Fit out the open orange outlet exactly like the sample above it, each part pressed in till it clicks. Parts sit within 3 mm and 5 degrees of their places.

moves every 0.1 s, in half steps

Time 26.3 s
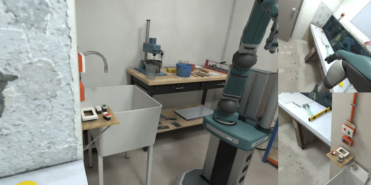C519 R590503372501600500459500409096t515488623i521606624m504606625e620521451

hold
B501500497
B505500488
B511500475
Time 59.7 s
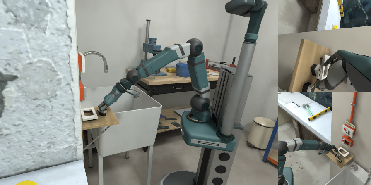C519 R453596458447575540451512413035t515512625i515582625m506543574e569514484

R499466503470530495500
R498478505460540490500
R496488506451548490500
R497494508446552489500
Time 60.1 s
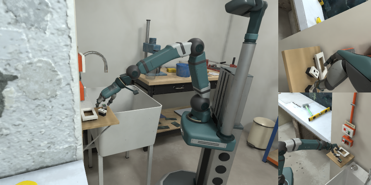C519 R454593458464589527426490433035t515512625i515582625m506543574e571513485

R499496507447550491500
R499496509447550491500
R497498510447550491500
R499498509445550492500
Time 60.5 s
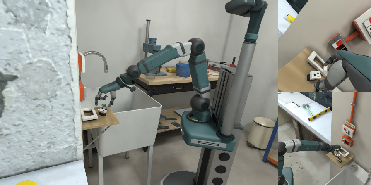C519 R454592459475597501407476473035t515512625i515582625m506543574e572513486

R502498510445550492500
R502498510445550492500
R500500511443548492500
R502502510443548492500
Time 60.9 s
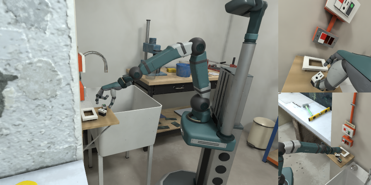C519 R454592459476593473403478513035t515512625i515582625m506543574e573513487

R504502509445546492500
R504502509450540494500
R503502507457534495500
R502500506469524497500
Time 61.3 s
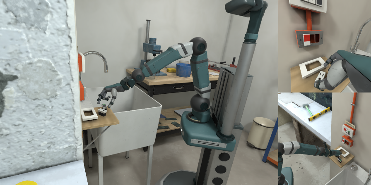C519 R455592460466578447413496549035t515512625i515582625m506543574e575512488

R501500504480516497500
R501500502488508498500
hold
R498500501500500500500
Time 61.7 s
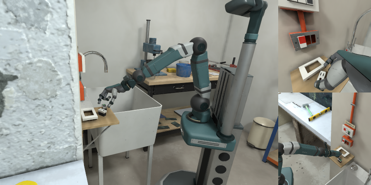C519 R455592460464574444416500554035t515512625i515582625m506543574e575512488

hold
R500502500
R496510500504498499500
R490520497506496498500
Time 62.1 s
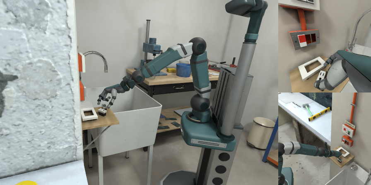C519 R454593460465575444415500553035t515512625i515582625m506543574e574512488

R488526496506496498500
R492530497505496496500
R496526500
R498520501
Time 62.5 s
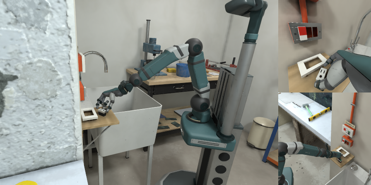C519 R452599460468578446414500552035t515512625i515582625m506543574e569514487

R501510502
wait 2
R500500500
Rt500506500i500495501
hold
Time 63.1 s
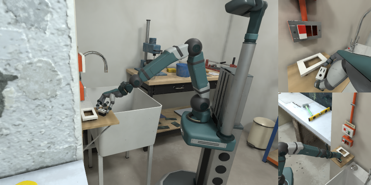C519 R452600460468578446414500552035t515512625i515582625m506543574e569514487

Rt500506500i500495500
Rt500505500i500494500
Ri500493500
Rt500500499i500497500
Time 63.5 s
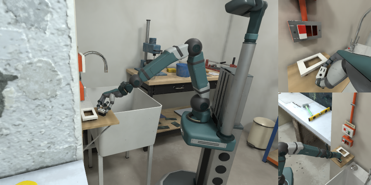C519 R452600460468578446414500552026t515519625i515576626m506543574e569514487

R500500500502498499500t500501499m500500499
R499500498509492496500
R499500498518486491500m500500498
R499498496523480489500t500502500
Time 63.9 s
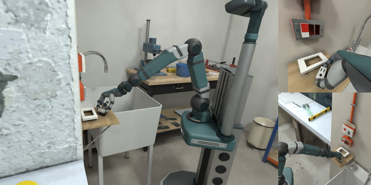C519 R452600460473582450412500547026t515518624i515575626m506543573e568514487

R499498496525476488500
R499498496528474489500
R499500498527474491500
R499500498525472492500
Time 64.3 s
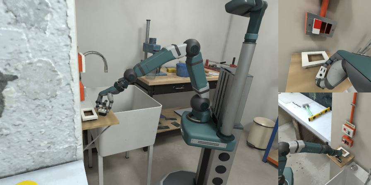C519 R453600459487592462405499532026t515518624i515575626m506543572e566515486

R499500496526472494500
R499500496525470497500
R500500496525470497500
R500500496523470499500
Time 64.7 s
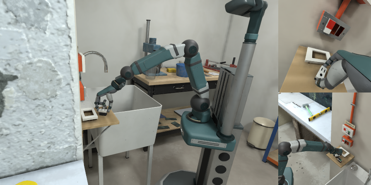C519 R453600460497598478401499510026t515518624i515575626m506543572e563516486

R500500496524468501500
R502500495522468502500
R502500495522468502500
R502502495521468504500
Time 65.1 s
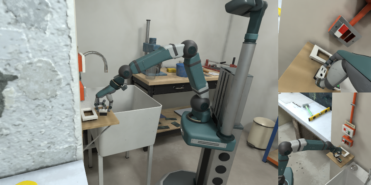C519 R453600459500600496401499486026t515518624i515575626m506543572e562516485

R503502497522470506500
R503500497522470506500
R503502497520468507500
R503502497521470509500
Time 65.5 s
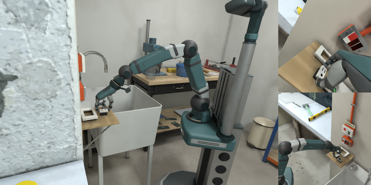C519 R454601459495599512407499463026t515518624i515575626m506543572e562516484

R505502496520470512500
R505502496518472512500
R503502497515478511500
R501502497509488505500
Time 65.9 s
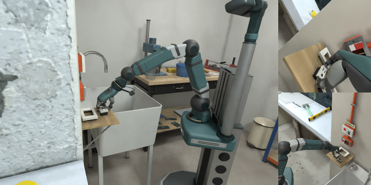C519 R454601459481595525418499442026t515518624i515575626m506543572e564516484

R500500500503496501500
R500500500
hold
Rt500504500i501497499m500500499
